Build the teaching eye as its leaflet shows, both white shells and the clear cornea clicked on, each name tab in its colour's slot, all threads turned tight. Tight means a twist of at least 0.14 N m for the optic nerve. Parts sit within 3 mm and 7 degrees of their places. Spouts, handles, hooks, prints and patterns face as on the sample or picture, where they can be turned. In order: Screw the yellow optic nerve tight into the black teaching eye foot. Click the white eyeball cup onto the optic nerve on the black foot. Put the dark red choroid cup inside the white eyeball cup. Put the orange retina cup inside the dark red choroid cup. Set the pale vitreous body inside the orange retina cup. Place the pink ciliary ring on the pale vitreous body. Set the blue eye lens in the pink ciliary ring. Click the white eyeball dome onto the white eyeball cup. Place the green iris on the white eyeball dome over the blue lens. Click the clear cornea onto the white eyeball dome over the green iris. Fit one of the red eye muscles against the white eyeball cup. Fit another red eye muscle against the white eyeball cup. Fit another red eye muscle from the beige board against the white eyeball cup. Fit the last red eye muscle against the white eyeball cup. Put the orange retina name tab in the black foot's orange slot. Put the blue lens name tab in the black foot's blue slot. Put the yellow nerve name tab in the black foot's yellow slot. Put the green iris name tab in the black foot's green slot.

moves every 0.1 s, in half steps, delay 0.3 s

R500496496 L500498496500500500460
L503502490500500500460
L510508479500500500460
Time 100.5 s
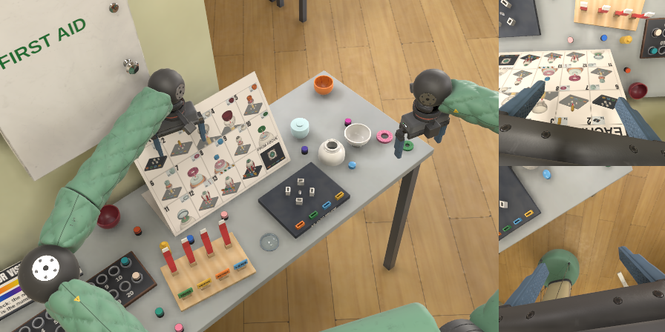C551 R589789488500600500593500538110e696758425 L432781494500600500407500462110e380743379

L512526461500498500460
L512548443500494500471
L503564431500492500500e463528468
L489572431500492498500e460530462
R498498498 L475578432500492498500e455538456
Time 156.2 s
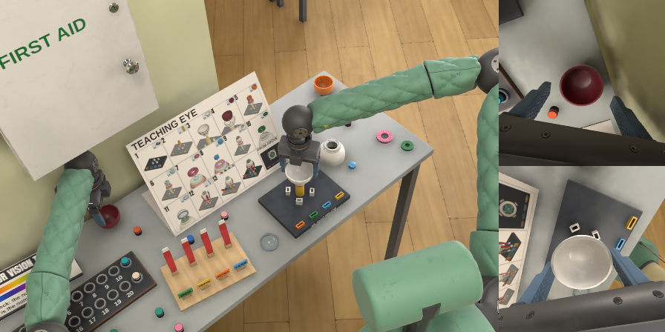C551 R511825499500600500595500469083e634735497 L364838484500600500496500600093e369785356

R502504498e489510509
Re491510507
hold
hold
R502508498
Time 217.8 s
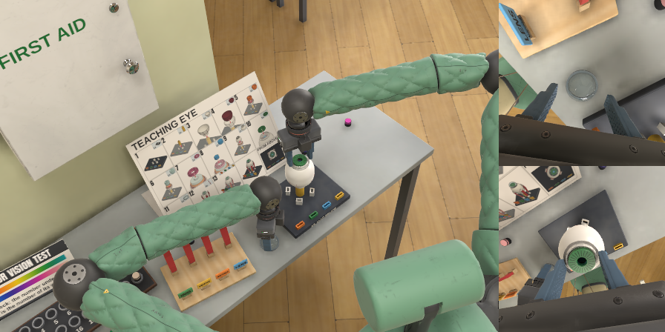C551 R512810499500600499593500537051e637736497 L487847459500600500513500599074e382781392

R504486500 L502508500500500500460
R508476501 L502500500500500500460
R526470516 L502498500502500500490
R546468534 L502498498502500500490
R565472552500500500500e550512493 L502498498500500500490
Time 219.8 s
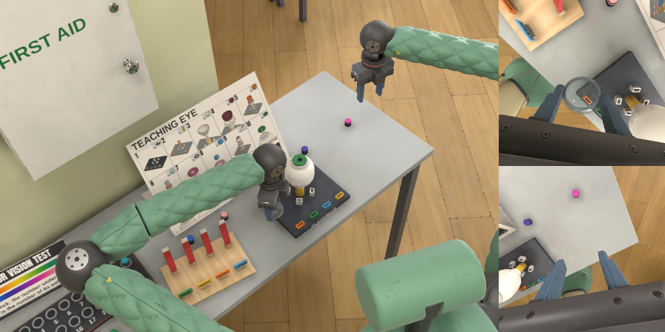C551 R567796545500600499593500537051e678747487 L492820467500600500529500596055e386768397

L552450577502528500500e562486574
L552460579502526500500e563490572
R498496496 L547478572502522500500
L538498559502516500500
L521514534502510500500
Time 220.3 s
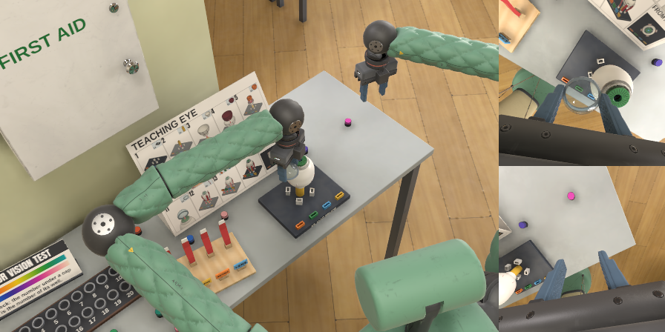C551 R568797547500600500593500537051e680748486 L505803488500600500553500585055e400760414

L509520513
L500514502
hold
hold
hold
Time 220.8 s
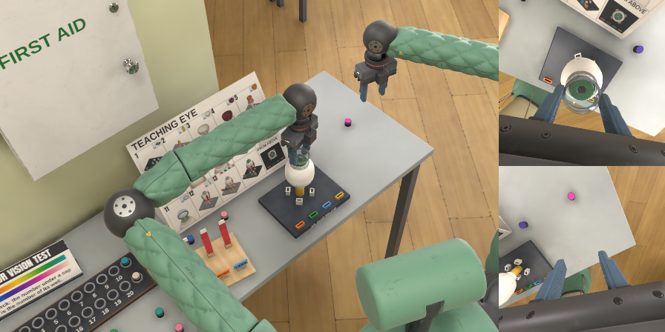C551 R568798547500600500593500537051e680748487 L512805499500600500562500579055e410761425

hold
hold
R496496496 L498496496
L495496494
R496496496
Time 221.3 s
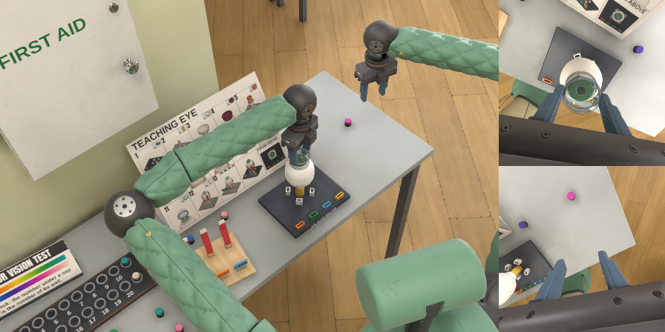C551 R568798547500600500593500537051e680748486 L512806500500600500561500579055e410761426

R498496496
hold
hold
L500502496
L500508496
L498512498
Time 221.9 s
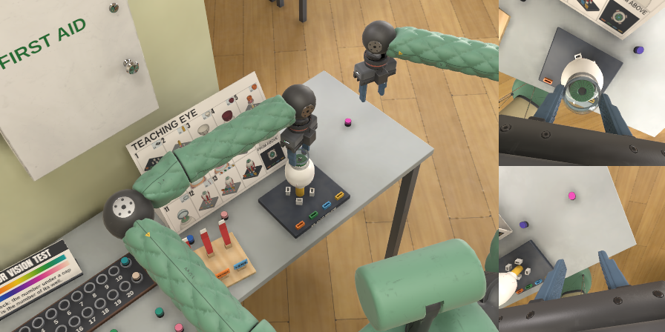C551 R568797547500600500593500537051e679748487 L511805499500600500561500579055e410761425

L498516498
L500514498e503508506
L500510496e505510508
L500506496e505510508
L500508496
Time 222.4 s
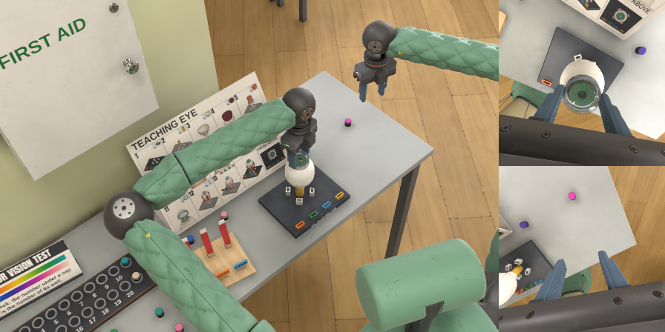C551 R568797547500600500593500537051e679748487 L511809499500600500561500579055e409763425

hold
L498500498
hold
hold
L500508498
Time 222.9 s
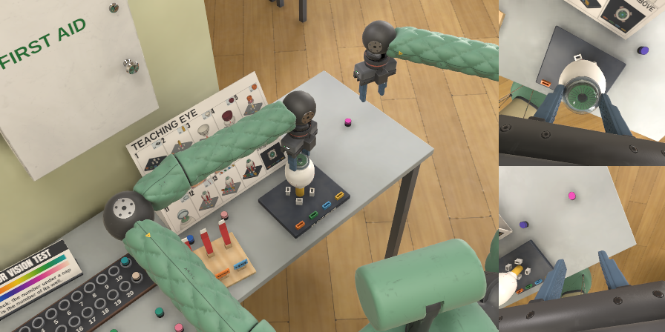C551 R568797547500600500593500537051e679748487 L511811499500600500561500579055e409763425

L500516498
L498524496
L498532498
L498538498
L498538498
L498534498
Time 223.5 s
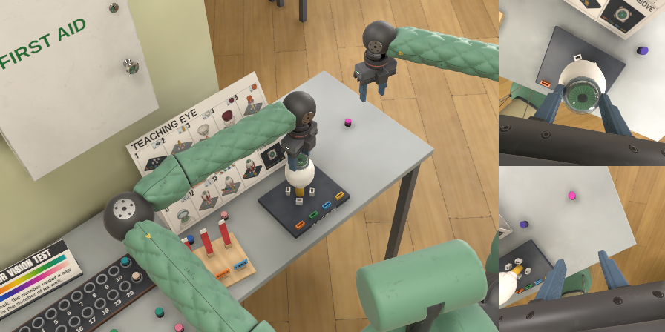C551 R568797546500600500593500537051e679748487 L511811499500600501562499579055e409764426

hold
hold
L498526498
L498516496
L498508496
L498500496498500500513
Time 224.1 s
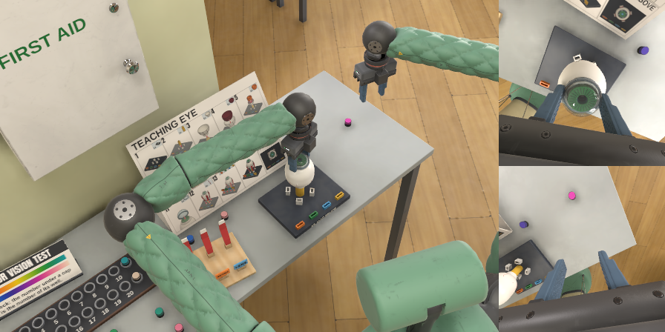C551 R568797546500600500593500537051e679748487 L511812499500600501562499579055e409765426

L498498496
hold
hold
hold
hold
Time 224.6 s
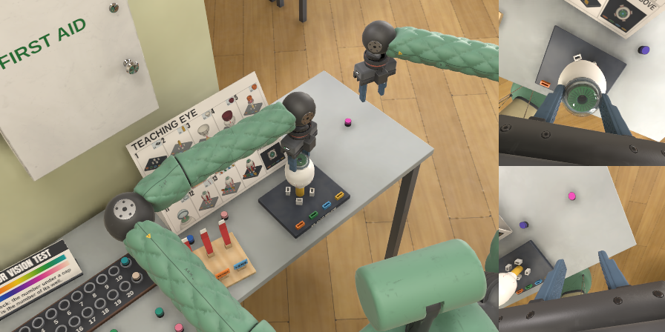C551 R568798547500600500593500537051e679748487 L511812499500600500562500579055e409765426

hold
L500488498
L500480498
L500468496e508486503
L500458496
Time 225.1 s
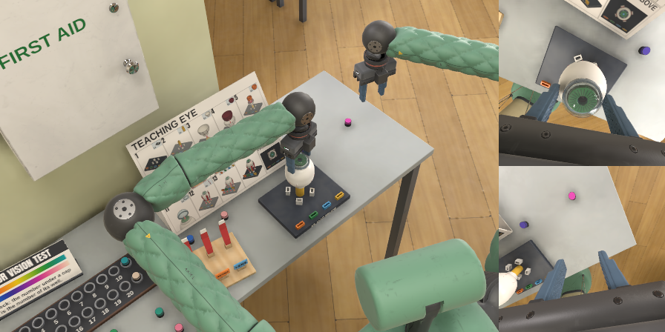C551 R568797547500600500593500537051e679748487 L511812499500600499562500579068e409765426

L500462498
L500476498
L498488498
hold
hold
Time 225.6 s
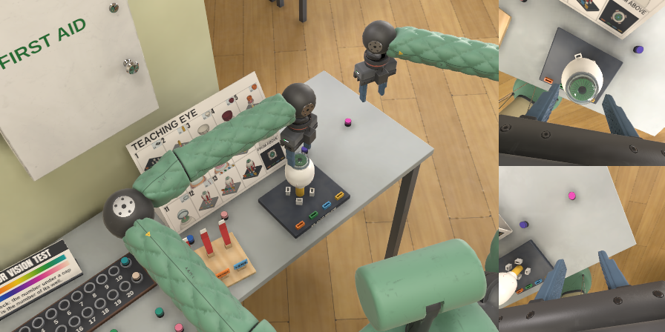C551 R568797546500600500593500537051e679748487 L511804499500600500562500579068e410761425

L500496496502500500460
L500496496502500500460
L500498496500500500460
L500498498500500500470
hold
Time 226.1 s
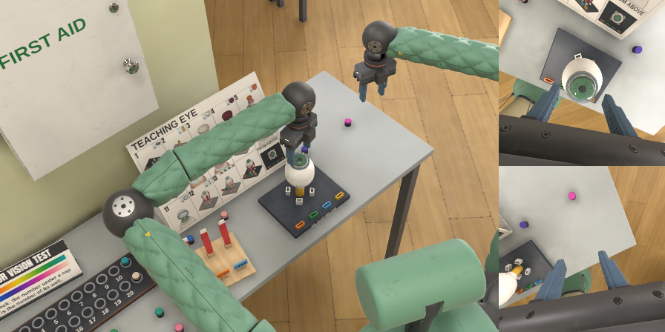C551 R568797547500600500593500537051e679748487 L511803499500600500562500579055e410760425

hold
hold
L498502496
L498508496
L500514498
L500514498
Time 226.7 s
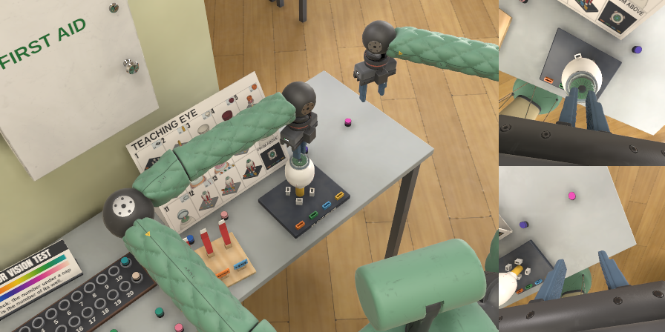C551 R568797547500600500593500537051e679748487 L511803499500600500562500579014e410760425

L500520498
L498526498
L498532498
L498536498
hold
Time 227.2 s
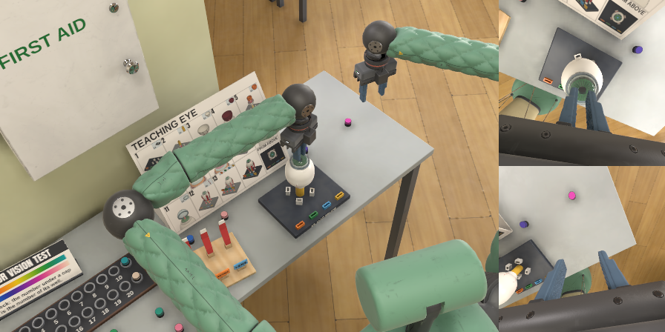C551 R568797546500600500593500537051e679748487 L511805499500600501562499579014e410761425

hold
L500526498
L500516496e503508506
L500508496
L500500496
L500494496
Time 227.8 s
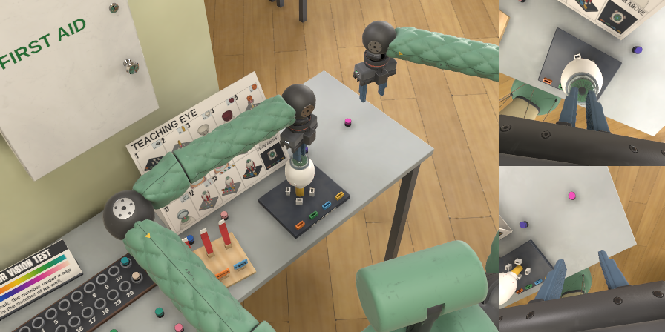C551 R568798547500600500593500537051e679748487 L511805499500600501562499579014e410762425

L500490496500500500540
L500490496500500500540
L500492496500500500540
L500496496500500500534
hold
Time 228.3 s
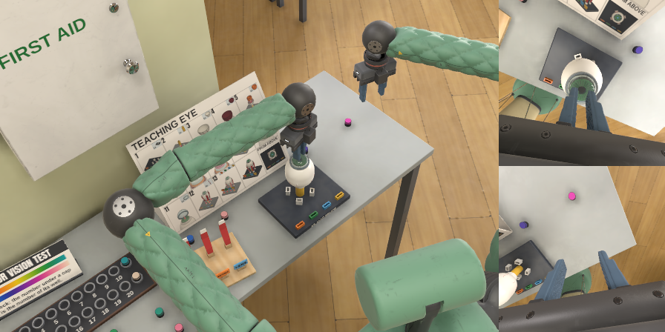C551 R568797547500600500593500537051e679748487 L511804499500600500562500579025e410761425

hold
hold
hold
hold
L498506498
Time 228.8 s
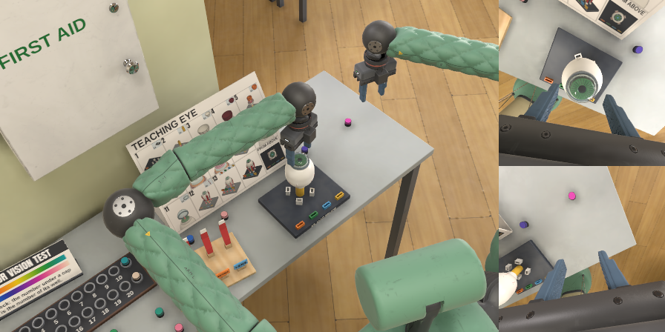C551 R568797547500600500593500537051e679748487 L511804499500600500562500579069e410760425

L498516498
L498524496
L500528496
L500524498
L500516498e503510506
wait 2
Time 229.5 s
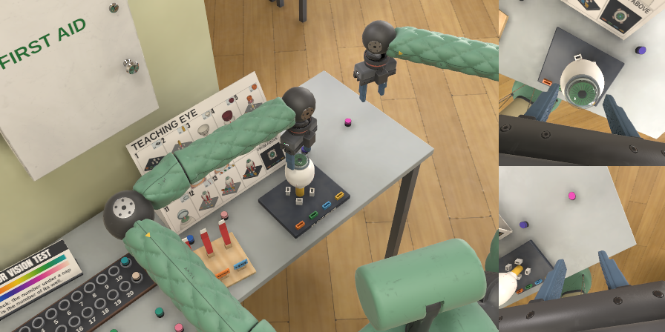C551 R568797547500600500593500537051e679748487 L511809499500600500562500579069e409763426

hold
L498498496500500500460
L500498496500500500460
L500498498500500500460
L500498498500500500490
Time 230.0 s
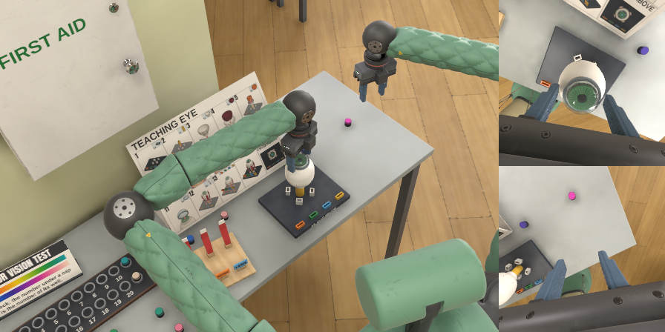C551 R568797547500600500593500537051e679748487 L511811499500600500562500579069e409763426

L500498496502500498490
L500498496502500498490
hold
hold
hold
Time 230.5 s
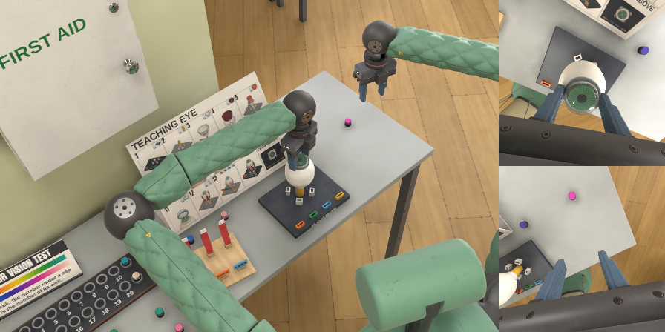C551 R568797547500600500593500537051e679748487 L511811499500600500562500579054e409764425

hold
L500496498
L500494498
hold
L500492496
hold
hold
L500496498
L500498498500502500500
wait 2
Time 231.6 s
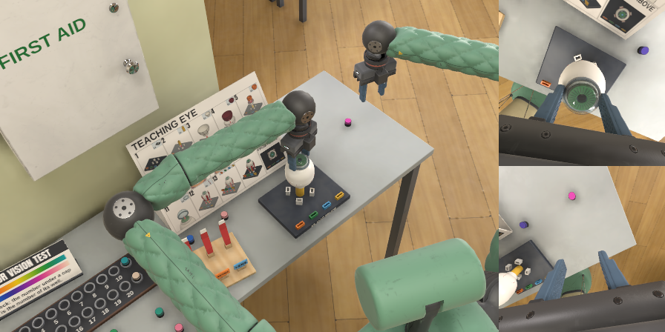C551 R568797547500600500593500537051e679748487 L511811499500600500562500579054e409764425

L500500496502504500500
hold
L498500498500504498500
hold
hold
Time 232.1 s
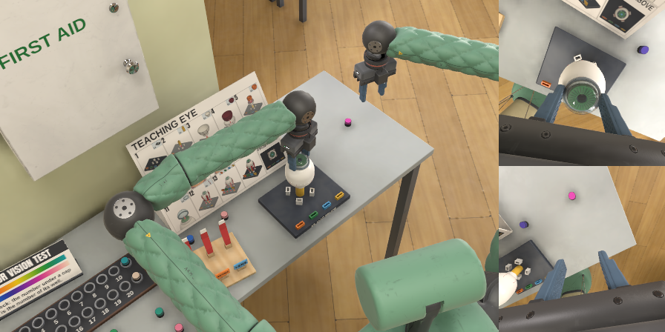C551 R568797547500600500593500537051e679748487 L511811499500600500563500578054e409764426

L500500496
hold
L500500496500502500500
L500500498500504500500
hold
hold
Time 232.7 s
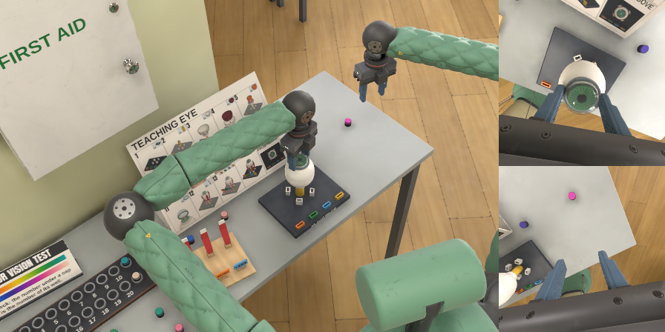C551 R568797547500600500593500537051e679748487 L511811499500600500563500577054e409764426

L500500496502502500513
hold
hold
hold
L498494498
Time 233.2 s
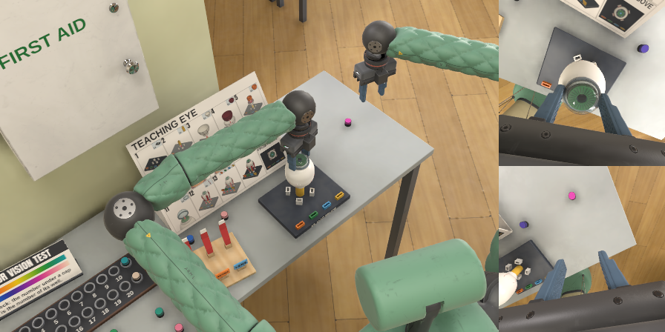C551 R568797547500600500593500537051e679748487 L511811499500600500564500577058e409764426

L498484496
L495470494
L483452488500502498500
L465444475498504498468
L442454460494508497500e464498461
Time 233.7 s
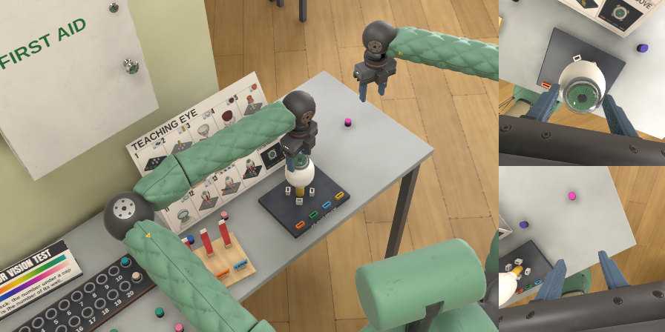C551 R568797547500600500593500537051e679748487 L511810499500600500565500576067e409764425

L422472447491512495500e448508445
L412490440489516493500e440524438
L410502439489518493500e439536436
L410512439489516493500e441542433
L412516440489516493500e445542431
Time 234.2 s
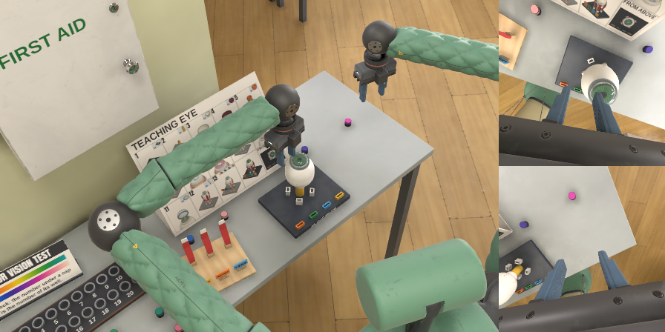C551 R568797546500600500593500537051e679748487 L500800492502600496569501572035e401761415

L410520439489516491500e447544427
L414522440489516491500e453540428
L414526440489516491500e457542428
L418534444489516491500e463544433
L429544451491516493500e468542439
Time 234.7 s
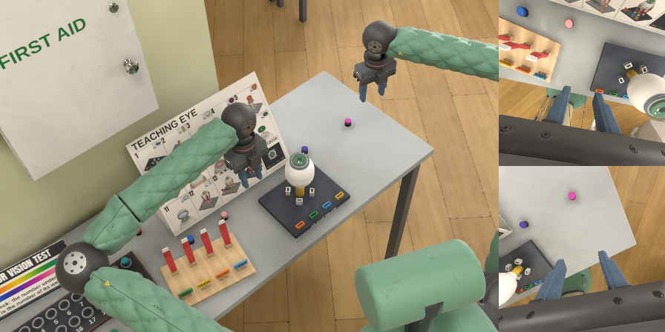C551 R568797547500600500593500537051e680748487 L476803475508599486580502561035e384771394

L444550461493512495500
L468542477496506496500
L487530489
L498514496500502500500
hold
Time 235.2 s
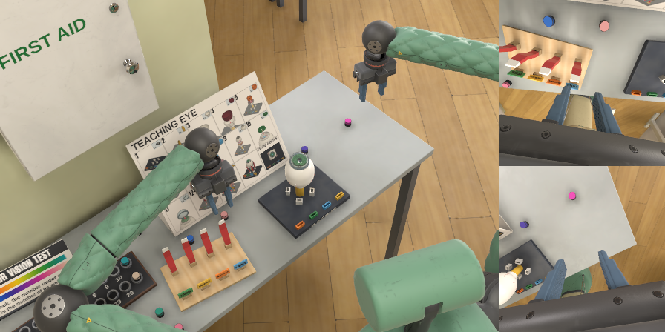C551 R568797546500600500593500537051e680748487 L456814462513596477587500549035e374780375

hold
hold
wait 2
L504498500
hold
hold
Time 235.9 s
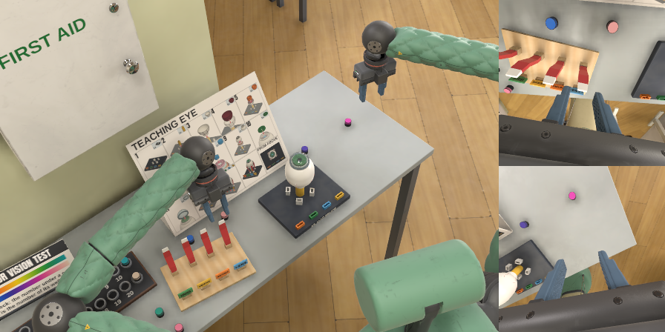C551 R567797546500600500593500537051e679748487 L454818461514596476588499548035e373783373

hold
L500508498
L498522498502498502500
L498538498
L500544498502500502500
L500534498
